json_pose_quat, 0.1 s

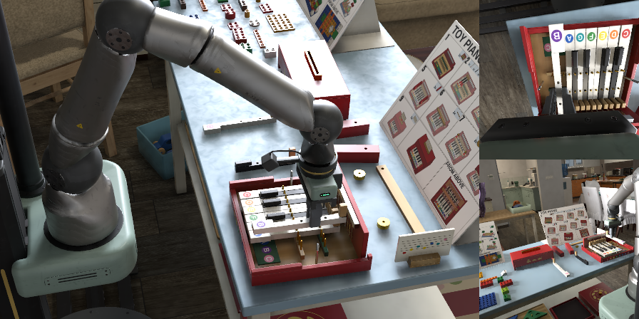R 474 -203 93, 0 0 -100, 4 100 0, 11. Base. Camera 122 -1170 1059, 17 76 -63, 98 -22 -1
{"arm": {"position": [0.474, -0.203, 0.093], "rotation": [0.001, 0.019, 1.000, 0.000], "gripper": 0.011}, "base": [0.000, 0.000, 0.000]}

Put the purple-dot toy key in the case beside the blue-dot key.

{"arm": {"position": [0.473, -0.202, 0.089], "rotation": [0.001, 0.022, 1.000, 0.000], "gripper": 0.000}}
